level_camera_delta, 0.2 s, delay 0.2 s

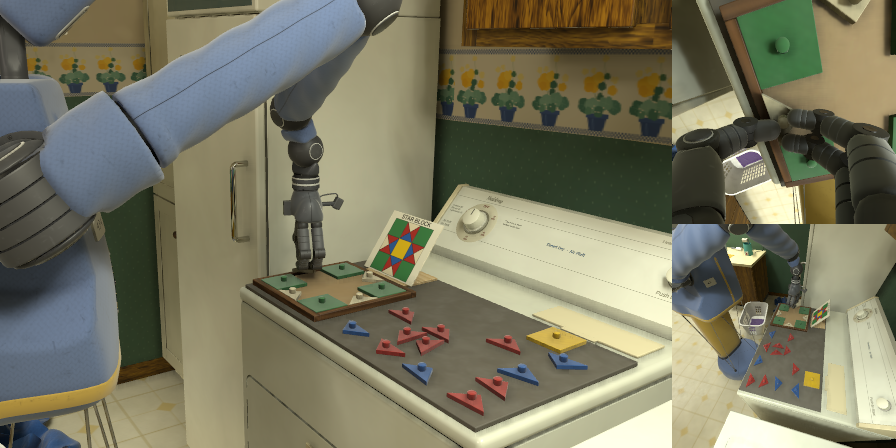R -62 485 1481, 0 100 0, 26 0 -97, 4, tips 0 -16 159, 15 13 160, -15 8 159. Base. Camera 523, 0 25 97, 100 -1 0

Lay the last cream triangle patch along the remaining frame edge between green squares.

R500510501500500500496t500503499i500497499m500500500 B500500500
